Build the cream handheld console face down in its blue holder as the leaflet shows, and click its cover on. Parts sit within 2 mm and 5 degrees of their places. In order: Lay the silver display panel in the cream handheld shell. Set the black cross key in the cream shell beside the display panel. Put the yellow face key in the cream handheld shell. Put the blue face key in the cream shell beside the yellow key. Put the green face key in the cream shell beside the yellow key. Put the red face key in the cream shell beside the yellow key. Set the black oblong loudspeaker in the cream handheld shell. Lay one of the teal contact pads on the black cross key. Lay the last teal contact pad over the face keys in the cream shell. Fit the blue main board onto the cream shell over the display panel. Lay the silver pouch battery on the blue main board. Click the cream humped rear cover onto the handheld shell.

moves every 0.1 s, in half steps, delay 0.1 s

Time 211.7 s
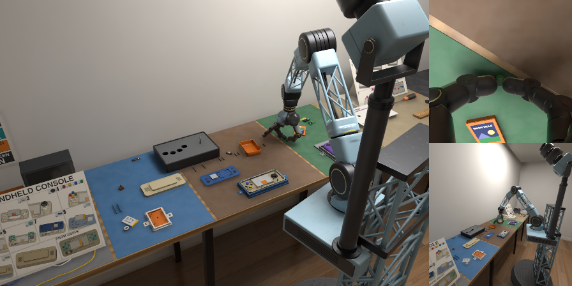C533 R590772676500600500415500553006t500484658i530616664m500513661r470614665e594620596

R500476500
hold
hold
R490478484504498500500e491480473
R479452465510498503500e490456442
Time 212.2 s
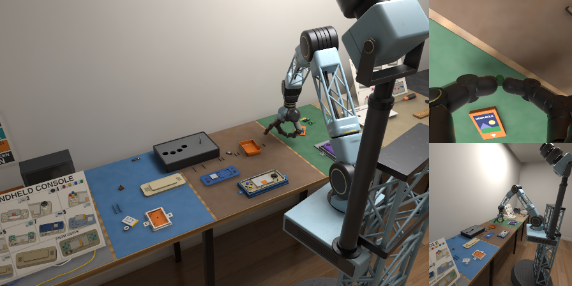C533 R590768676500600500415500553006t500484658i530611667m500513661r470611668e594617593

R467440444520496505500e494434411
R464444436531496506500
R459452425532494507500
R448462409525492508500
R440478398514492507500
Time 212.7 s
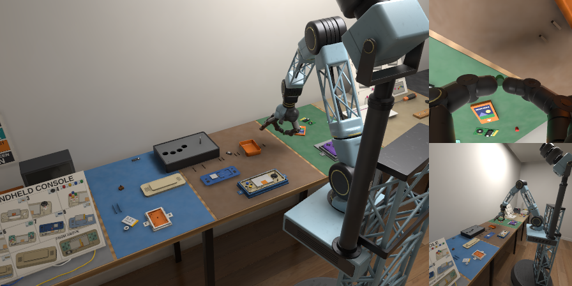C533 R582755663496598520414486549006t500484658i530611667m500513661r470611668e595603572

R437490396503492504500
R435496395496490503500
R435500395493490501500
R437500396491490500500
R435500395489490499500
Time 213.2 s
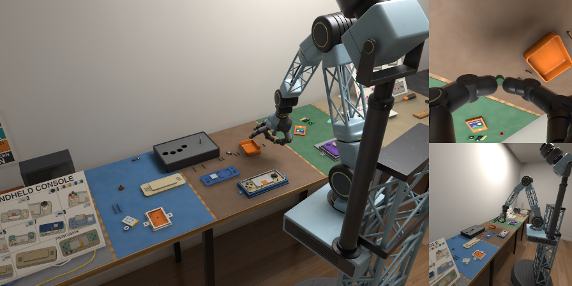C533 R564753633490597523411481540006t500484658i530611667m500513661r470611668e595594550

R434498397486490498500
R434498397480490495500
R433500399479490492500
R436504398482492491500
R438516399486492493500
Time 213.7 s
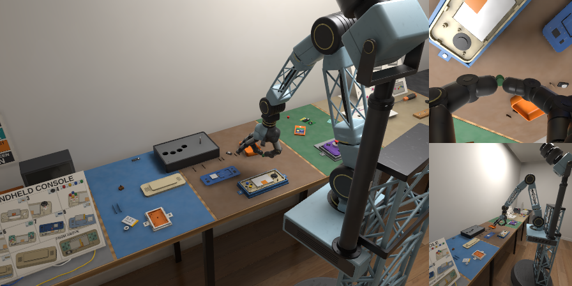C533 R548753605493599510407490534006t500484658i530611667m500513661r470611668e591592541

R441538405487492494500
R451558423489494495500
R465564448495496497500
R483552472
R494528488
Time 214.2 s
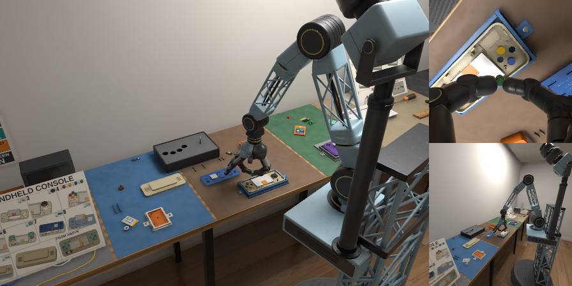C533 R536763586498600502405498530006t500484658i530611667m500513661r470611668e580596542

hold
hold
hold
R502512501497500501500
R503526499
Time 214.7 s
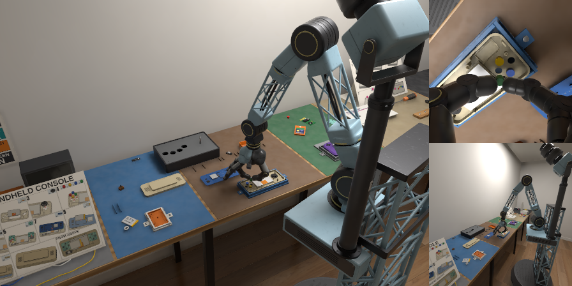C533 R535766585498600502405497530006t500484658i530611667m500513661r470611668e577597544

R502528501
R503518499
R501508498
R500502500
hold
